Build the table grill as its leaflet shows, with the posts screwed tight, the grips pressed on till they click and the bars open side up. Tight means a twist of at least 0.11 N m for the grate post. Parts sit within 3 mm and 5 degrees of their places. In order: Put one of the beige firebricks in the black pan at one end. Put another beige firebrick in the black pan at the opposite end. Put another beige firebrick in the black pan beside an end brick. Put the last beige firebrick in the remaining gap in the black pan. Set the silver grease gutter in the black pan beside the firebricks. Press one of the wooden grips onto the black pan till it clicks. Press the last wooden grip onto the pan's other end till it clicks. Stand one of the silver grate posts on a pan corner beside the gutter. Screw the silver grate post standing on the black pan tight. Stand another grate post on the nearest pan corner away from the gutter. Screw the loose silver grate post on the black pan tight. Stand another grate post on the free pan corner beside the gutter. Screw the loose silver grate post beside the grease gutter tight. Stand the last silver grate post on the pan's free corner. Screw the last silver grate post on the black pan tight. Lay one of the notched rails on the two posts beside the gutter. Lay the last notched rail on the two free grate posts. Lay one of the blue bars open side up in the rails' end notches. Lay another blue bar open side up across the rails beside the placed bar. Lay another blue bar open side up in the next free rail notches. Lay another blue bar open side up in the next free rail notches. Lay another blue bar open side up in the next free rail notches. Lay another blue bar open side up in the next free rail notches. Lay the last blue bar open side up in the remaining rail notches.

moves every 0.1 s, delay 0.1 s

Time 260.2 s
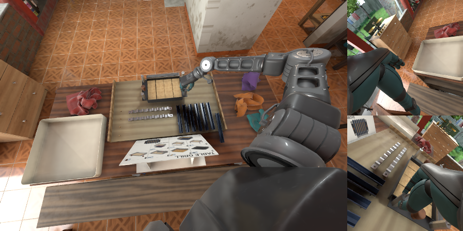C568 R517673364500600500401500486007t515531624i515563626m506544574r490540566e608583329 L373584185501600500577499436096t515512623i521394624m504394625r487393622e429595114 E450568

Rt501513496i502485495m500500498r500500499
Rt503526490i505472488m500500497r500500497
Rt505535483i508463481
Rm500500497r500500497
Rt505535483m500500497r500500497
Rm500500497r500500497
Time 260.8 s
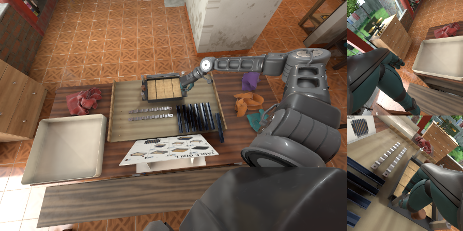C568 R517673364500600500401500486003t514533624i516560625m506544571r490540563e608583329 L373583185501600500577499436096t515512623i521394624m504394625r487393622e429595114 E450568

Rm500500497r500500497
R500500501500502500500
R500500501500512500500m500500497r500501497
R501500501501522499500
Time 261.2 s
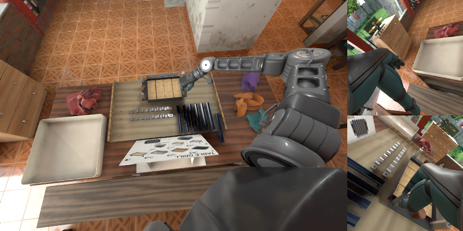C568 R516673364500600500401500487003t514534624i516560625m506544568r490540559e608583329 L373583185501600500577499436096t515512623i521394624m504394625r487393622e429595114 E450568

R501500501501524499500m500500497
R501500501500521500500m500500497r500501499
R501500501500519500500
R501500501500518500500
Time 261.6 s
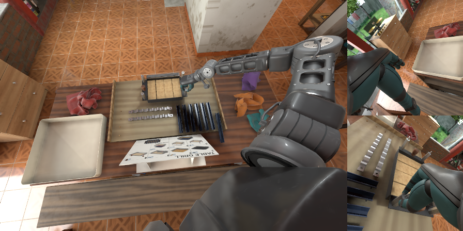C568 R517673363500600500403500523003t515534624i515560625m506545564r490542557e608573331 L373583185501600500577499436096t515512623i521394624m504394625r487393622e429595114 E450568

R501500501500517500500t505534483m500501499r499501499
R501500501500517500500
R501500501500520500500
R501500501501524500500
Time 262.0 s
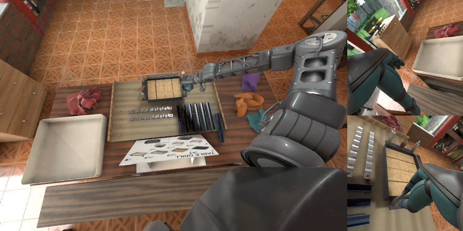C568 R516673363500600499410500544004t514534624i516560625m506545563r489543556e608571331 L373583185501600500577499436096t515512623i521394624m504394625r487393622e429595114 E450568

R501500501501527500500
R501500502500529500500
R501500502500527500500t508535483
R502500502501519499500
